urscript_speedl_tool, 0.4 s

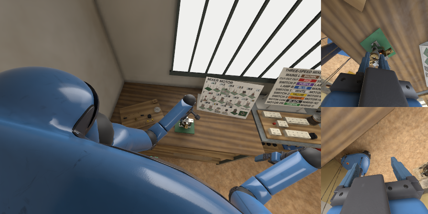R 592 720 76, 0 100 0, 87 0 -50, 94. L 165 777 388, 0 100 0, 81 0 59, 29. Base. Head 30 58. Camera 921, 0 85 53, 100 0 0

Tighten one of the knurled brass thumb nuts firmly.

speedl(in_tool([0.000, 0.000, 0.000, 0.00, 0.00, 0.00]), a=5) # right
rq_move(0) # right
speedl(in_tool([0.002, -0.001, 0.001, 0.00, -0.01, -2.02]), a=5) # left
rq_move(177) # left
set_base([0.000, 0.000, 0.000])
set_head([0.00, 0.00])
